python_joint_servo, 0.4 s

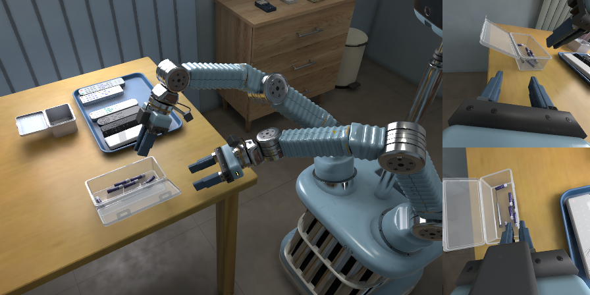R joints 5 38 14 36 -22 73 -1, 719 -307 840, 56 11 -82, 1 -99 -12, 15. L joints -44 39 3 91 -108 37 -75, 619 -179 794, 91 -27 -32, -28 -96 0, 56. Torso joints 233. Camera 917 451 1540, -38 -63 -68, -86 51 0
right.servo_j([0.081, 0.659, 0.236, 0.627, -0.378, 1.274, -0.023])
right.gripper.move(0.015)
left.servo_j([-0.766, 0.674, 0.057, 1.588, -1.880, 0.649, -1.307])
left.gripper.move(0.056)
torso.move(0.233)

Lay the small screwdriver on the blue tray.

right.servo_j([-0.010, 0.693, 0.202, 0.627, -0.423, 1.253, 0.066])
left.servo_j([-0.685, 0.548, 0.047, 1.696, -1.904, 0.512, -1.345])
left.gripper.move(0.000)
